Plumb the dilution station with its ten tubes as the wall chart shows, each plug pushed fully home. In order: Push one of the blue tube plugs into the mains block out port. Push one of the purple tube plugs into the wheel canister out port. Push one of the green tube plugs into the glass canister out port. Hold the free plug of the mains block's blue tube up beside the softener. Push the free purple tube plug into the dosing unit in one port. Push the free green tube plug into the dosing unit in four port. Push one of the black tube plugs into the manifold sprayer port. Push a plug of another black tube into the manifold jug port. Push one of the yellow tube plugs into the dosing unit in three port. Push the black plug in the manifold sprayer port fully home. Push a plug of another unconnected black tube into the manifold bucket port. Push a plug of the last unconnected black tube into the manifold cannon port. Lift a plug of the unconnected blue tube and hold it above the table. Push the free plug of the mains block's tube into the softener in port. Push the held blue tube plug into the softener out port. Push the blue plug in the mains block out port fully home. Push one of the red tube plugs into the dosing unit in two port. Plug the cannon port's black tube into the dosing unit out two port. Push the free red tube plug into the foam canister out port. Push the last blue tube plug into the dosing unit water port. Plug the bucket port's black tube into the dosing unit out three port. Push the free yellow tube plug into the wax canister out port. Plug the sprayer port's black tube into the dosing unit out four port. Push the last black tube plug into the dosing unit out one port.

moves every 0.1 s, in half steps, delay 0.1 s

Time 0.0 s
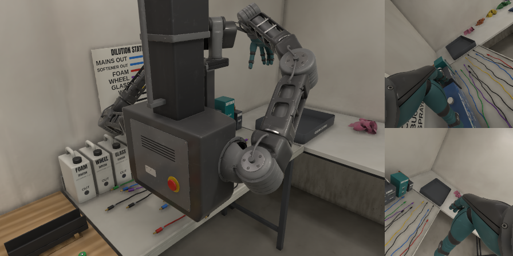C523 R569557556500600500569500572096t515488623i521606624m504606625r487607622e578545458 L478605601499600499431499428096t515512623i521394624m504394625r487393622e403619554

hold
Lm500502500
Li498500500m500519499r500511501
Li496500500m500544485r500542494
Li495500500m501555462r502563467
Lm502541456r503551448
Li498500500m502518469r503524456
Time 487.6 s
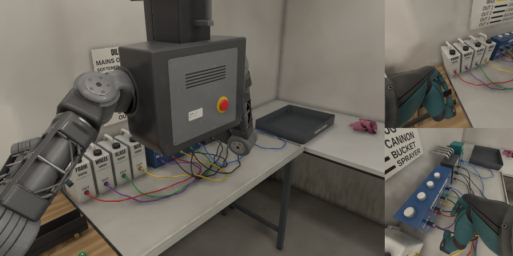C523 R466636569448585505564535568025t516519606i516574608m507543574r490540566e548627513 L395636454544589514563481424011t517471606i517434608m507457574r490460566e419585343

hold
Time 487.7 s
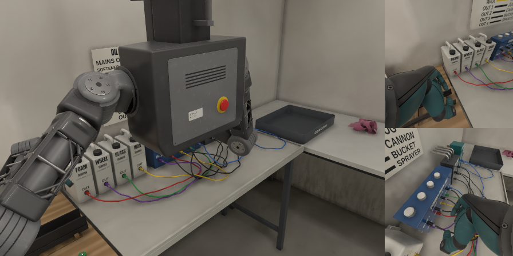C523 R466636569448585505564535568025t516519606i516574608m507543574r490540566e548627513 L395636454544589514563481424011t517471606i517434608m507457574r490460566e419585343

done
